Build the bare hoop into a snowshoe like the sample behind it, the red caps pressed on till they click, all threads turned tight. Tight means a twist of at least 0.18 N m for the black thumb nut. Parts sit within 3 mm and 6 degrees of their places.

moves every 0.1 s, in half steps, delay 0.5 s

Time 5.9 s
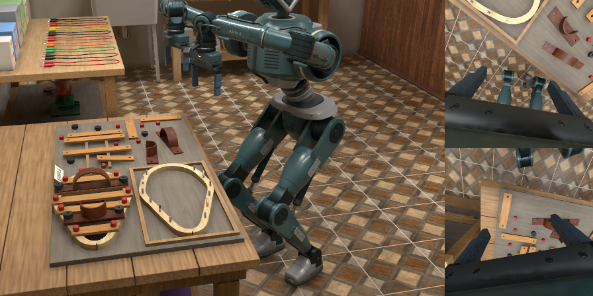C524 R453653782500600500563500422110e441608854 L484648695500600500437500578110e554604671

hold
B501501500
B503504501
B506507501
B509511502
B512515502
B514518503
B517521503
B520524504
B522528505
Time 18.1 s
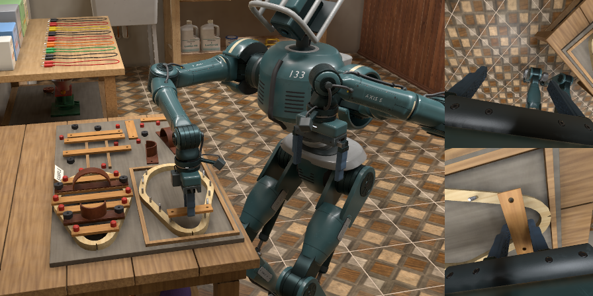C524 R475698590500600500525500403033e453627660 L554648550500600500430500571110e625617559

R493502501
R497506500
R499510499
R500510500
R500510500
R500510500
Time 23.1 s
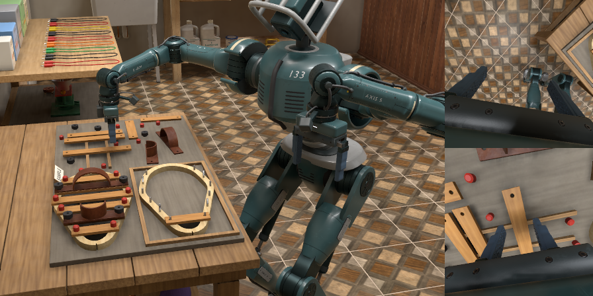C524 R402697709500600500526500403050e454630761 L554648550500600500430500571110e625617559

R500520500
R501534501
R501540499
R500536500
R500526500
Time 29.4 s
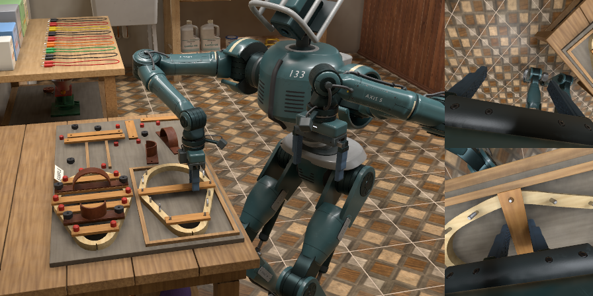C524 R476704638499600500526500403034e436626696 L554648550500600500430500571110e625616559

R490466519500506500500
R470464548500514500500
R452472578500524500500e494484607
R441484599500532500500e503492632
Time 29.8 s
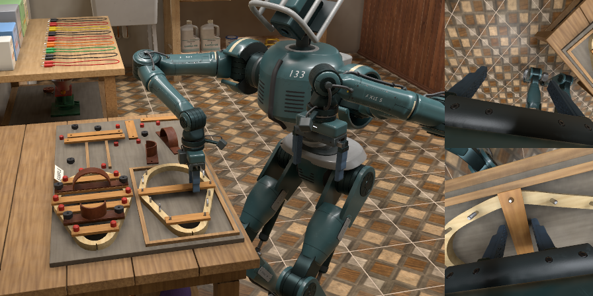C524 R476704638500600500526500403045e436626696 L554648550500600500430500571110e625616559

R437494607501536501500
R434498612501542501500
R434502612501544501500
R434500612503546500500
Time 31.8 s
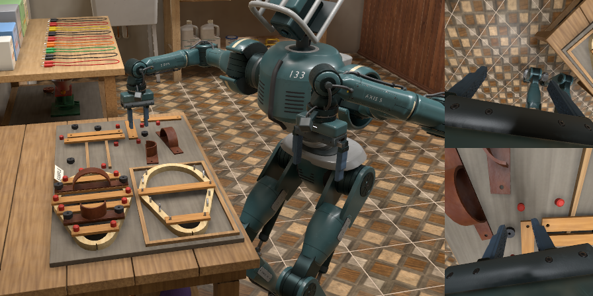C524 R419697742500600499407500463045e482640781 L554648550500600500430500571110e625617559

hold
hold
R500500500
R500506500
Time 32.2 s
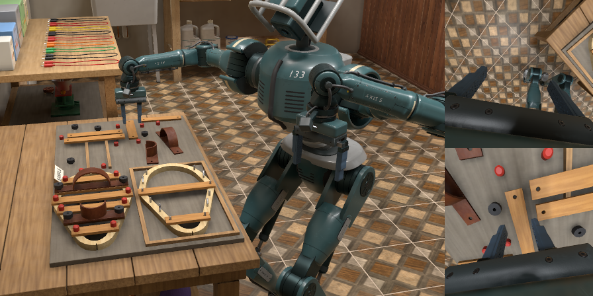C524 R412699753500600500403500475045e481640780 L554648550500600500430500571110e625617559

R500516500
R500528500
R500538500
R500540500
R501532499e495504497
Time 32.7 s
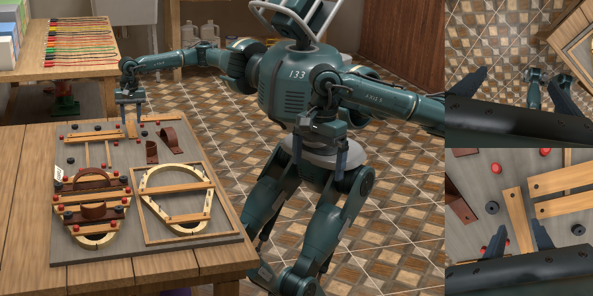C524 R412700753500600500403500475045e481640780 L554648550500600500430500571110e625617559

R500520500e499506499
Re499506499
R500502500
hold
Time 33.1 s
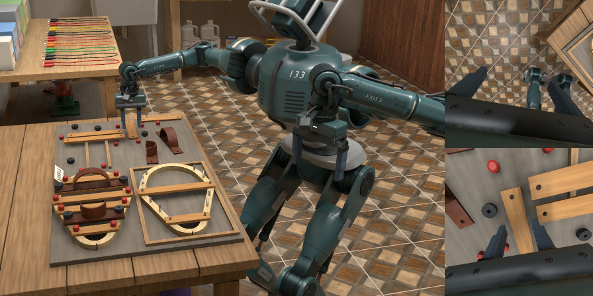C524 R412706753500600500403500475045e480639780 L554648550500600500430500571110e625617559

R500500500500500500460
R500500500500500500460
R500500500500500500460
R500500500500500500465
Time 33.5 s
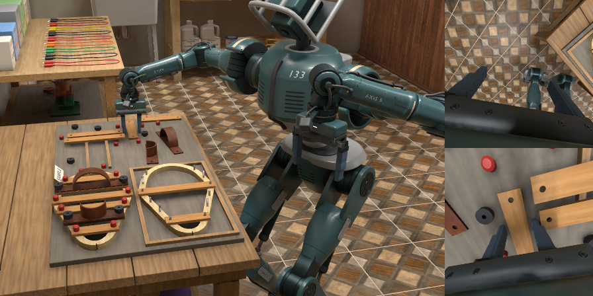C524 R412710753500600500403500475045e480640780 L554648550500600500430500571110e625616559

hold
hold
hold
hold
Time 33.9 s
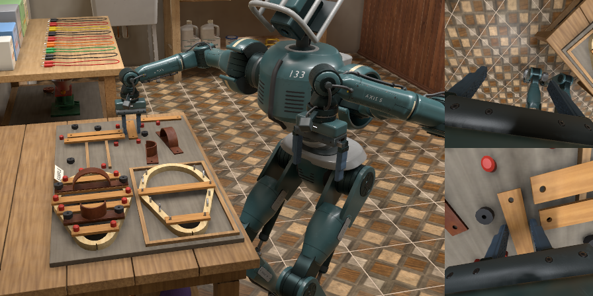C524 R412710753500600500403500475034e480640780 L554648550500600500430500571110e625616559

R500484500
R500462497500502500500
R507438483500512500500
R515424465500526500500
R529432434500538500500e495502497
R541452405500546500500e485504492
R546474386500552500500e477500489
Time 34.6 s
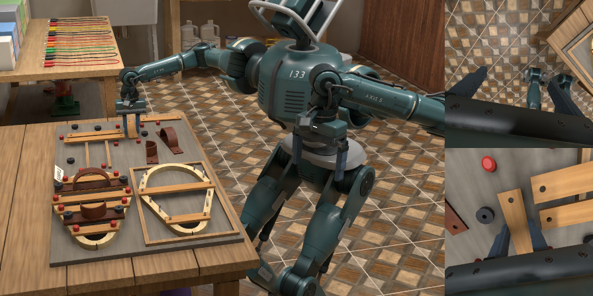C524 R412707753500600500403500475033e481640780 L554648550500600500430500571110e625616559

R548492382499556499500e463490482
R549500381497560500500e455488476
R552502381497562500500
R551500380497562500500
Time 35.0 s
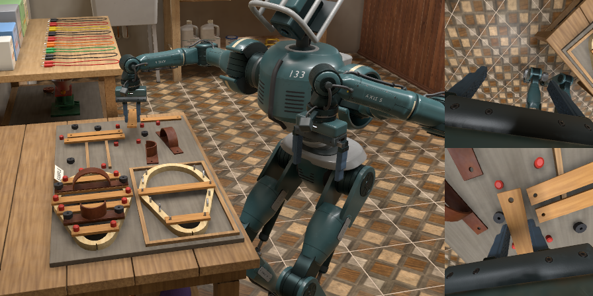C524 R417693742499600500400499496033e480640780 L554648550500600500430500571110e625617559

R552502378499564499500
R552502378499564499500
R552502378497562500500
R552504378497558500500
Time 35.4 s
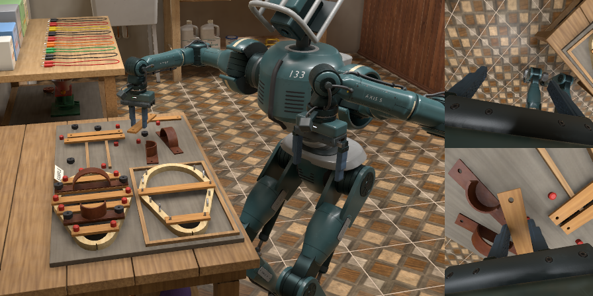C524 R427691717499600501408499538033e471637775 L554648550500600500430500571110e625617559

R551508382499552499500e428460390
R547516391499546499500
R539520406497538500500
R526528439497526500500
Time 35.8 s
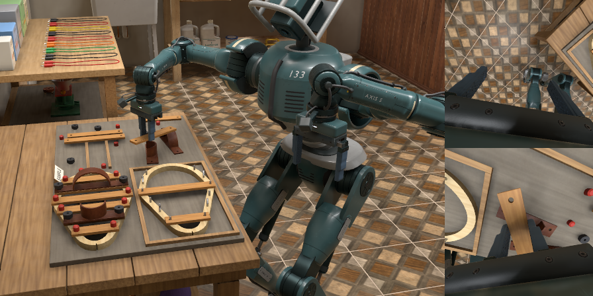C524 R437691691499600501435499576033e453630760 L554648550500600500430500571110e625616559

R512530468499514499500
R503520489
hold
hold
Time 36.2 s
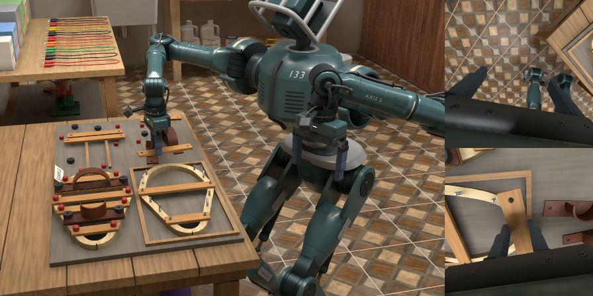C524 R447693668500600501466499594033e440623737 L554648550500600500430500571110e625617559

R499500501
hold
hold
R500502500
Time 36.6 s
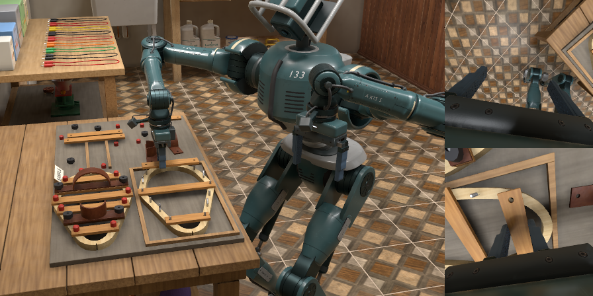C524 R450698661500600500474500597033e438624732 L554648550500600500430500571110e625617559

R501508501
R500510503
R500510500
R500510500
R500510500
R500510500
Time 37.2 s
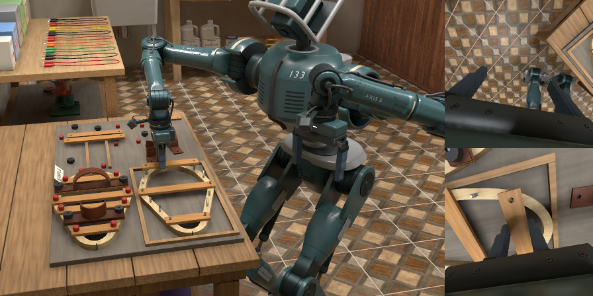C524 R450699661500600500474500597033e438624732 L554648550500600500430500571110e625617559

R500510500
R500510500
R500510500
R500510500
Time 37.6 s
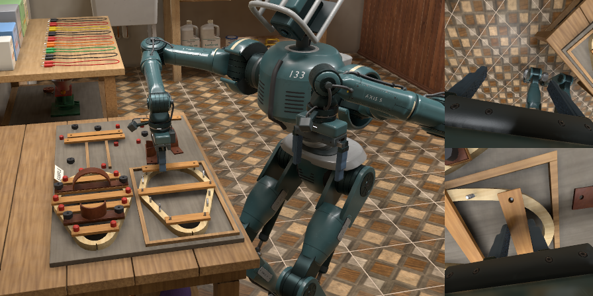C524 R450701662500600500474500597033e438625732 L554648550500600500430500571110e625617559

R500510500
R500508500
hold
hold
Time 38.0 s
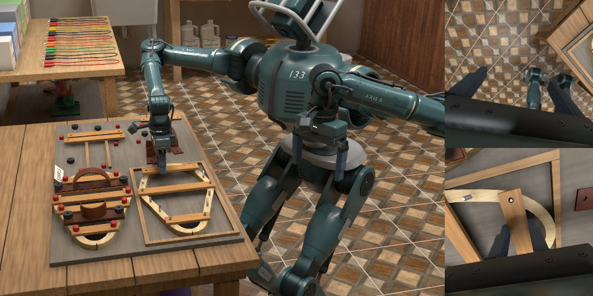C524 R450703662500600500474500597033e438626731 L554648550500600500430500571110e625617559

R500502500499500501512
hold
hold
hold
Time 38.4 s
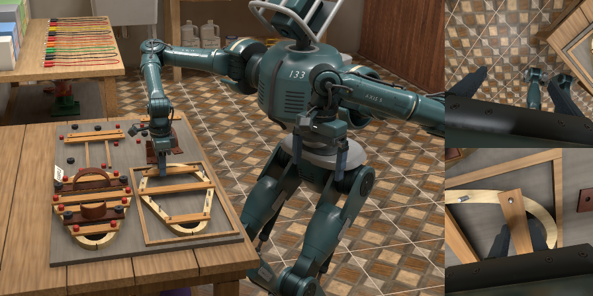C524 R450704662500600500474500597033e438626731 L554648550500600500430500571110e625617559

R500492500
R500476500
R498460513500500500505
R492448542
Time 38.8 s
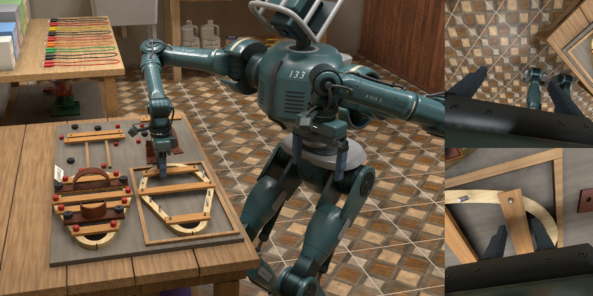C524 R450705662500600500474500597045e438626731 L554648550500600500430500571110e625617559

R486452571
R482468600500502500500
R479484621
R479494626503502500500
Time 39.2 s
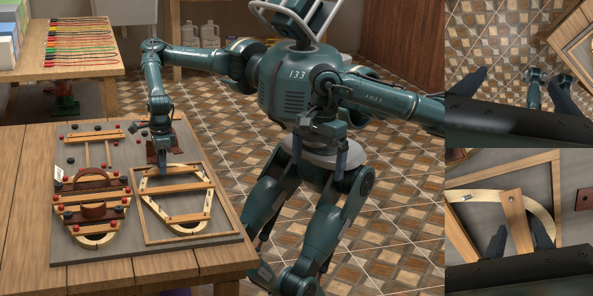C524 R449700663500600500474500597045e439625734 L554648550500600500430500571110e625617559

R477498628
R477500628e610548590
R479500626
R479500626501502501500
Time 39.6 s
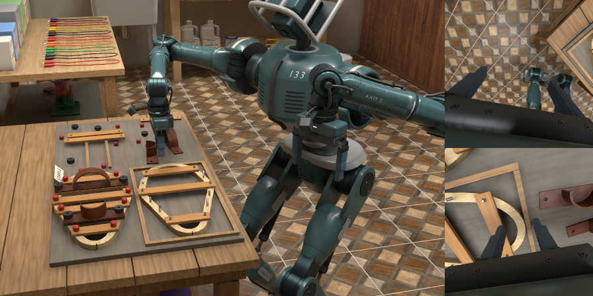C524 R446693682500600499475501597050e450629757 L554648550500600500430500571110e625617559

R480500628
R479500626503502500500e593522532
R479500626e578514521
R477500625e567508515
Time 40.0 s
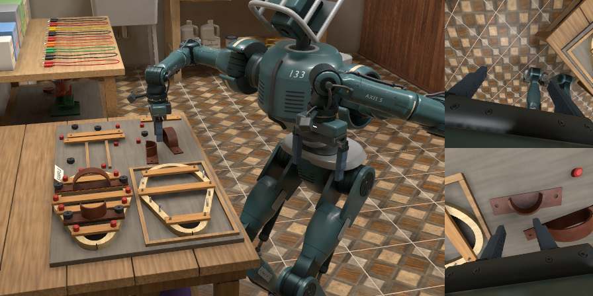C524 R443692709500600499476501597050e474638777 L554648550500600500430500571110e625616559

R479498626501502501500e557504510
R479498626e544500507
R479500623e528496504
R480504622e518496502
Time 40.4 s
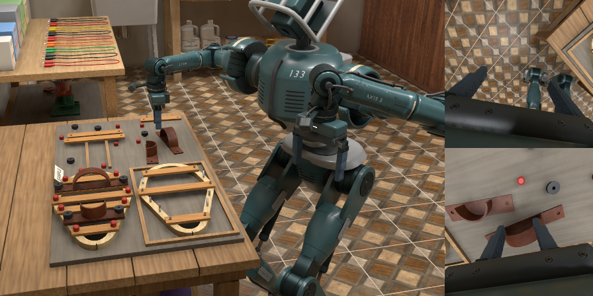C524 R439693736500600499477501597050e495643784 L554648550500600500430500571110e625617559

R481510616501502499500e507494502
R481518605e497498500
R483526577
R490532546
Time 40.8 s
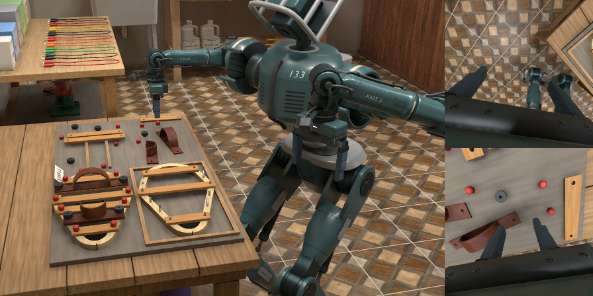C524 R435693763500600499478501598050e505643786 L554648550500600500430500571110e625617559

R495528518
R497514505501500501500
hold
hold
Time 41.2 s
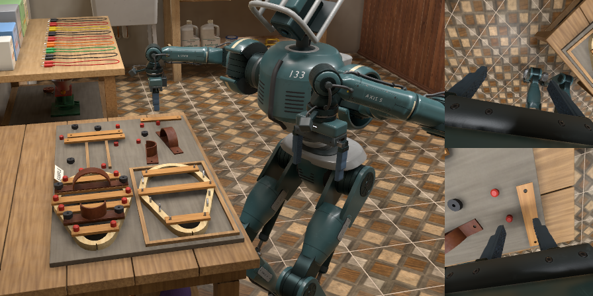C524 R432696785501600499479501598050e506643786 L554648550500600500430500571110e625617559

hold
R500510500
R500522500
R500534500
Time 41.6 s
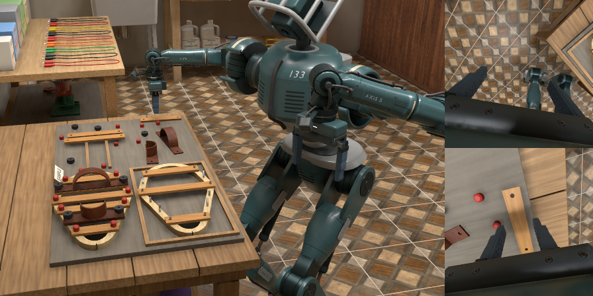C524 R431700787500600500479500598050e505644786 L554648550500600500430500571110e625617559

R499540499e500514497
R499536499e499518496
R500524500
R501514501
hold
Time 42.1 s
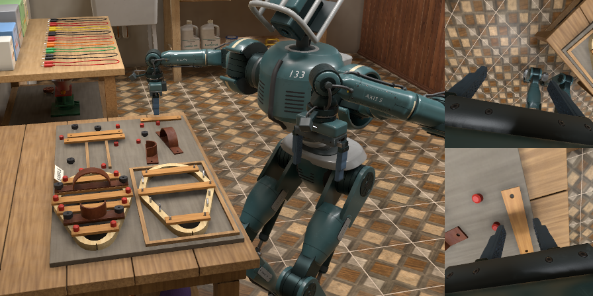C524 R431703787500600500479500598050e505644786 L554648550500600500430500571110e625617559

R500500500
R500500500500500500460
R500500500501500501460
R500500500501500501460
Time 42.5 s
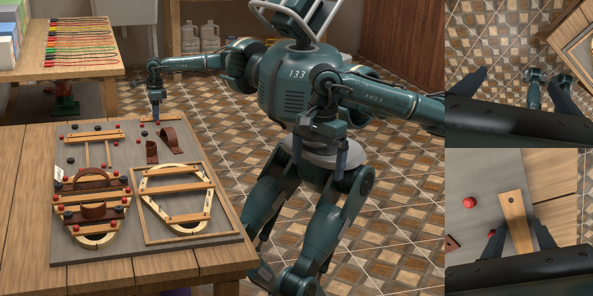C524 R431710787500600500479500598050e505647785 L554648550500600500430500571110e625616559

R500500500500500500460
hold
hold
hold
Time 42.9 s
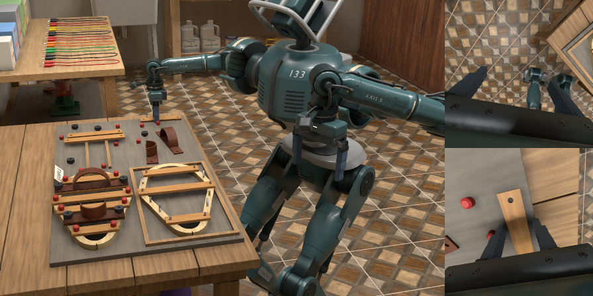C524 R431710787500600500479500598040e505647785 L554648550500600500430500571110e625616559

hold
R500482500
R500462497
R504436483e504484504
R508420464e507482505
R514428429e505486503
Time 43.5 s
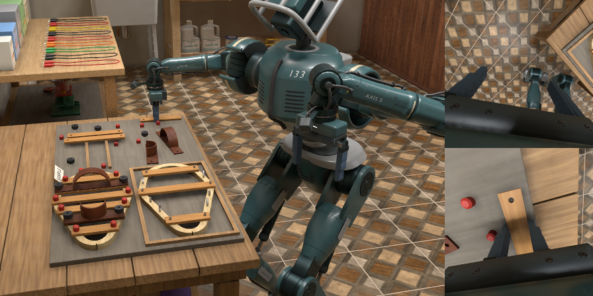C524 R431710787500600500479500598033e505647785 L554648550500600500430500571110e625616559

R520452396e500496500
R524476380e494500500
R524490371499498499500e483480502
R526500370
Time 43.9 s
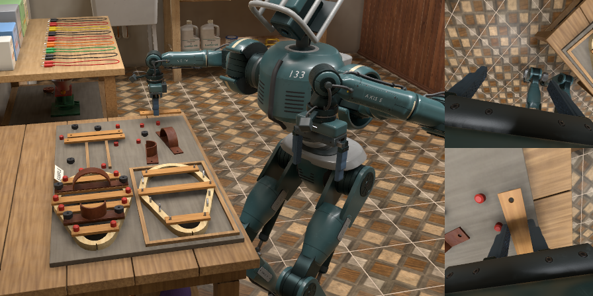C524 R432697784499600500479500598033e506643786 L554648550500600500430500571110e625617559

R526504367
R526504367
R524502371e430500485
R526502370e414498475
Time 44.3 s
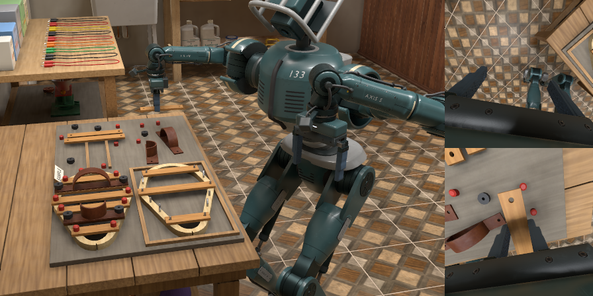C524 R436690759500600501478499598033e505641786 L554648550500600500430500571110e625617559

R526502370497498500500e401488465
R526502367e387480448
R526500367e379474431
R526502370
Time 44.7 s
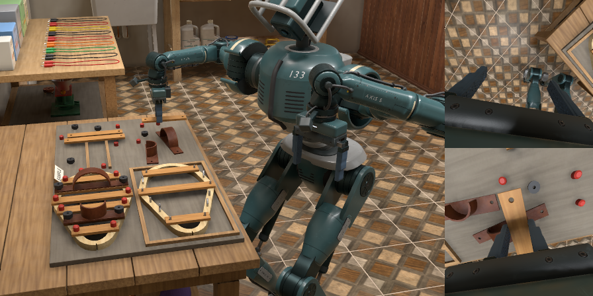C524 R441690731500600501478499598033e493639785 L554648550500600500430500571110e625616559

R527502368
R526500370499498499500
R527500368
R527500368e423470360
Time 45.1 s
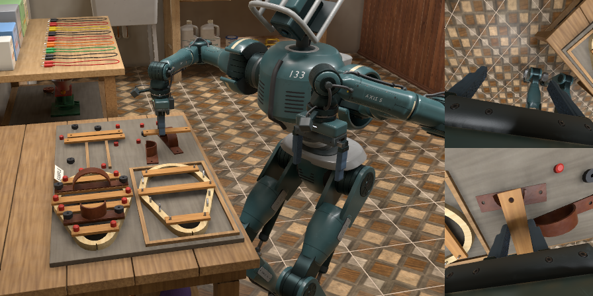C524 R446690704500600501477499597033e469635774 L554648550500600500430500571110e625616559

R527500368497500500500e443470355
R527500368
R526498370
R526498370499498499500
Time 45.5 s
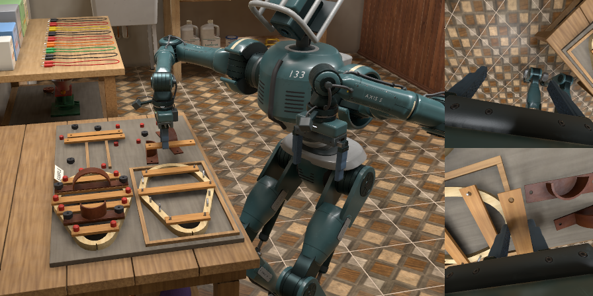C524 R452691676500600501476499597033e445627749 L554648550500600500430500571110e625617559

R526500370
R526502373
R526504373497500500500
R524508382
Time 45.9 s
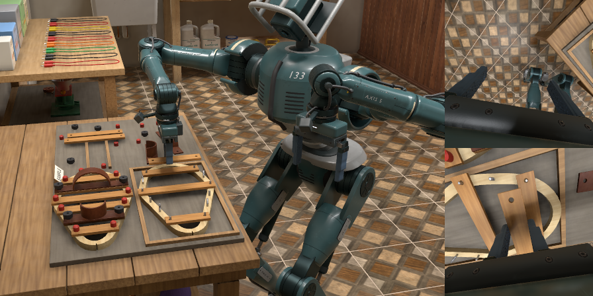C524 R457691648500600501476499597033e436622717 L554648550500600500430500571110e624617559

R520514396e537506403
R511520431
R505522461
R498516483
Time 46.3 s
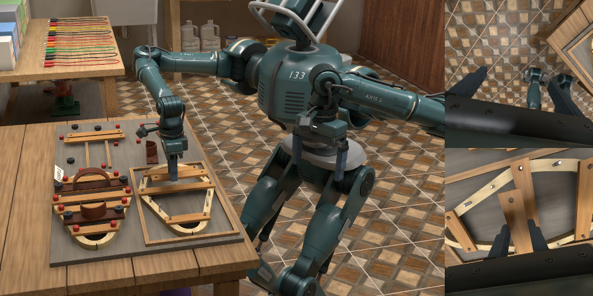C524 R462691621500600501475499597033e438623689 L554648550500600500430500571110e624617559

hold
hold
R499500501
hold
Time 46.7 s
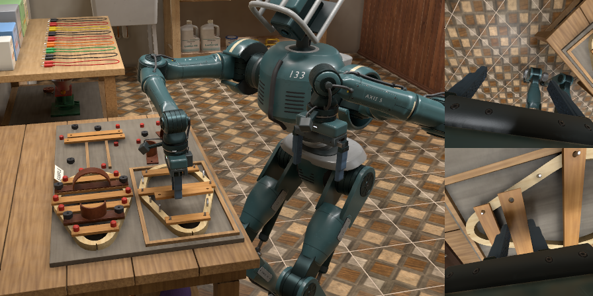C524 R466695605500600500475500597033e444625674 L554648550500600500430500571110e625617559

hold
R500502500
R500506500500498500500
R500510500
R500512500
R500512500
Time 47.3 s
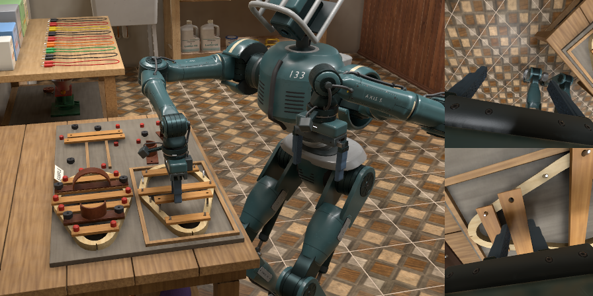C524 R465696604500600500475500597033e444626673 L554648550500600500430500571110e625617559

R500510500
R500508500
R500510500
R500510500
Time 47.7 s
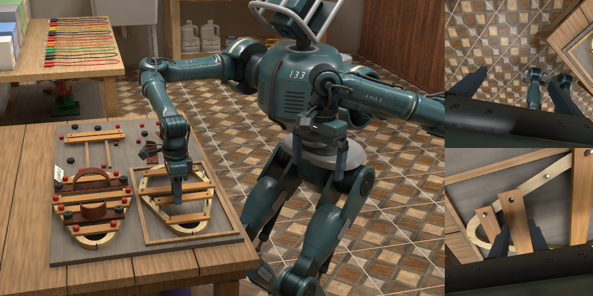C524 R465698604500600500474500597033e444627673 L554648550500600500430500571110e625617559

R500510500
R500510500
R500510500
R500510500
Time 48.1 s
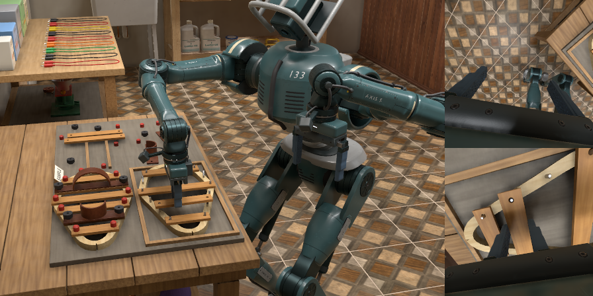C524 R465700604500600500474500597033e444628673 L554648550500600500430500571110e625617559

R500510500
R500510500
R500510500
R500508500
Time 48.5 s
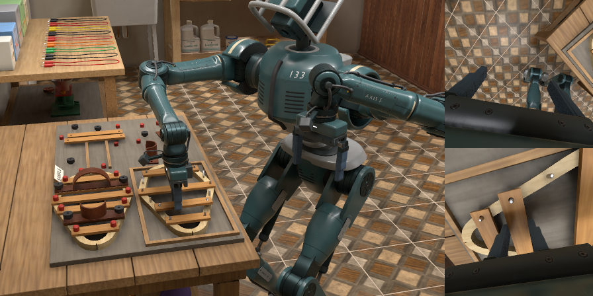C524 R465702604500600500474500597033e444629673 L554648550500600500430500571110e625617559

hold
hold
R500500500500500500500
hold
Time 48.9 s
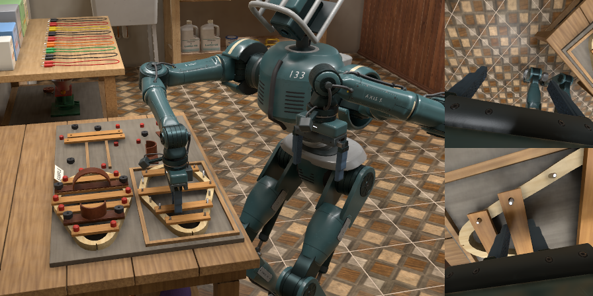C524 R465704604500600500474500597033e445630672 L554648550500600500430500571110e625617559

hold
hold
R500500500500500500512
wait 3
R500496500500500497500
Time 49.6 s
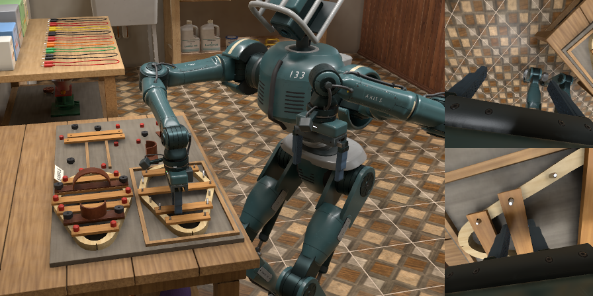C524 R465704604499600500475500597033e445630672 L554648550500600500430500571110e625617559

R500482500
R497466508499496499511
R490452533500486500500
R481450563500476500500
